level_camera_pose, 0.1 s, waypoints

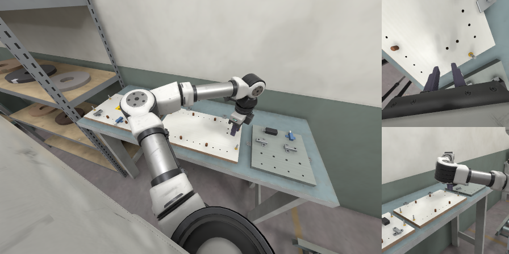R 204 439 403, 0 100 0, 66 1 75, 29. Base. Head 28 46. Camera 493, 0 72 70, 100 0 0
R551610351500600500566501575029 B500500500 E500500

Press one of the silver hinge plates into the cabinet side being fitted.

R558610349501600500561500580029
